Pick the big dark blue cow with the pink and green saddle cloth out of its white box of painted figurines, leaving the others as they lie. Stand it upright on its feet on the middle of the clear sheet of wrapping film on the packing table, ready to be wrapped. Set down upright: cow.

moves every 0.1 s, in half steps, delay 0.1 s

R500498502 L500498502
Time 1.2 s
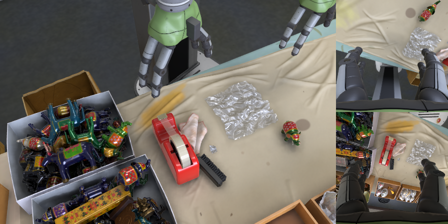C555 R499613355500600500572500569126t518426647i518574647m482574647r482426647e490578427 L583637405500600500428500431126t518574647i518426647m482426647r482574647e566590479

R487506497500496500500t500506500i500494500m500494500r500506500 L505498503
R466516490500492500500t500512500i500489500m500489500r500511500 L512498505500496500500
R444528483501484498500t500511500i500489500m500489500r500511500 L523500509500492500500
R426536476503472497500t500509499i500490499m500490499r500510499 L536500513500490500500
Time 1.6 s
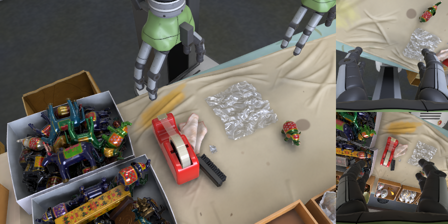C555 R496615354500600500570500571119t518433647i518567647m482567647r482433647e489579426 L584637405500600500428500430126t518574647i518426647m482426647r482574647e567590479

R415542472505464497500t500506500i500489500m500489500r500511500 L552500518500486500500
R412544471505460497500t500505500i500489500m500489500r500511500 L566498523500482500500
R412546471503460497500t500505500i500488500m500488500r500512500 L573498527500480500500
R412546471503460497500t500507500i500489500m500489500r500511500 L579498534500478498500
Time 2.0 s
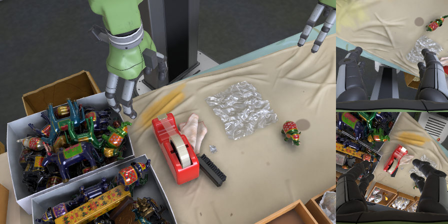C555 R477624348503600505549494587093t518444647i518552647m482552647r482448647e485581420 L595637409499600500437500423126t518574647i518426647m482426647r482574647e570590480

R412546471503460497500t500508500i500489500m500489500r500511500 L582500539500478498500
R412544469503460497500t500508500i500488500m500488500r500512500 L581500541500478500500
R412546469503458497500t500509500i500495500m500495500r500505500 L577500542500478500500
R412546471503458497500t500509500i500495500m500495500r500505500 L571498542500478500500
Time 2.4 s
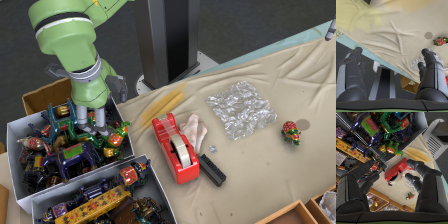C555 R459634341504599510522489597069t518453647i518538647m482538647r482462647e478581410 L612637416499600500450499414126t518574647i518426647m482426647r482574647e575590482

R414546470504460499500t500509500 L560498540500482498500
R418544471502464500500t500502500i500494499m500494499r500506499 L548498535501484498500
R430538475502472500500t500512498i500478495m500478495r500521495 L536500528502488500500
R444530481500482500500t500501500i500498500m500498500r500502500 L523500519500492500500
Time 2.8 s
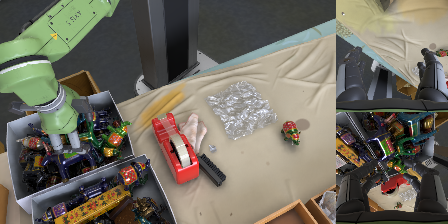C555 R442644335503599515496486599056t518462647i518533646m482533646r482467646e470579399 L624637423500600500461500408126t518574647i518426647m482426647r482574647e579590485

R464518489498490500500t500502500i500506501m500506501r500495501 L514500513
Rt500498501i500511502m500511502r500489502
hold
hold
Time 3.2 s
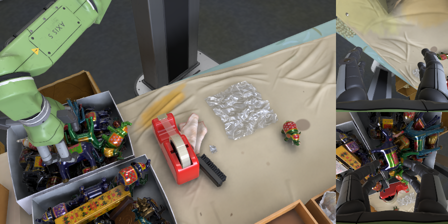C555 R436648333503599515489485598053t518465647i518534646m482534646r482466646e465578394 L626637425500600500463499407126t518574647i518426647m482426647r482574647e580590486

hold
R499498502
hold
R499498504 L499498502
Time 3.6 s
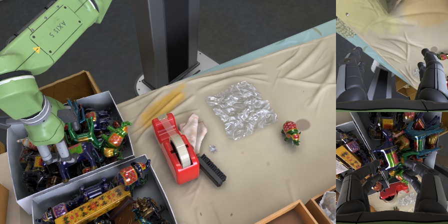C555 R436647333502599515489486598053t518465647i518534647m482534647r482465646e465578394 L626637425500600500463500407126t518574647i518426647m482426647r482574647e580590486

R499496504
L501498504
L501498504
hold
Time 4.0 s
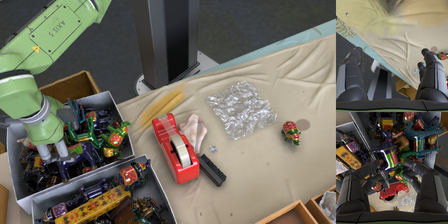C555 R435647333502599514489486598053t518465647i518534647m482534647r482465646e465578394 L626637425500600500463500407126t518574647i518426647m482426647r482574647e580590486

Rt500494500i500493500m500503500r500504500
hold
hold
hold
hold
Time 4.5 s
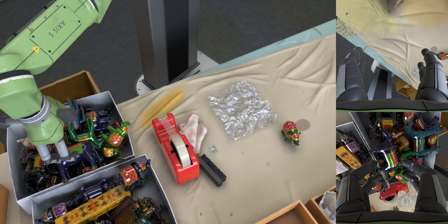C555 R435647333502599515489486598053t518460647i518528647m482537646r482468647e465578394 L626637425500600500463500407126t518574647i518426647m482426647r482574647e580590486

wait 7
R501498504
hold
hold
R500500502
R501516504
R501532506
R502546508500498498500
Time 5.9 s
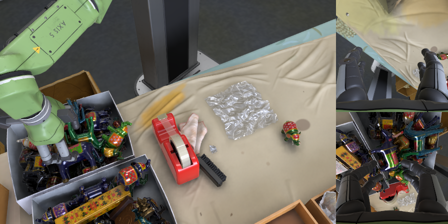C555 R435649333502599515489486598053t518460647i518528647m482537646r482469647e465579394 L626637425500600500463500407126t518574647i518426647m482426647r482574647e580590486

R502552508
R502550508
R502542508
R502530508
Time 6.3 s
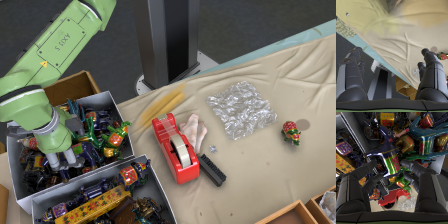C555 R436659334503599515488486598053t518459647i518528647m482537646r482469647e465583394 L626637425500600500463500407126t518574647i518426647m482426647r482574647e580590486

R500522506
R499510504
hold
R500498502
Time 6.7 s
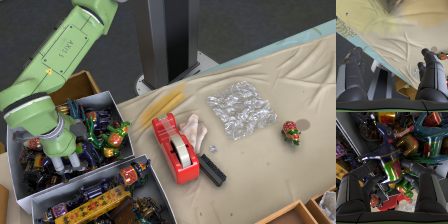C555 R436664335503599515488486598053t518459647i518528647m482537646r482469647e465585395 L626637425500600500463500407126t518574647i518426647m482426647r482574647e580590486

hold
Rt500503500i500497500m500497500r500503500
R500500502t500505500i500495500m500495500r500505500
Rt500505500i500495500r500505500
Rt500505500i500495500m500495500r500505500
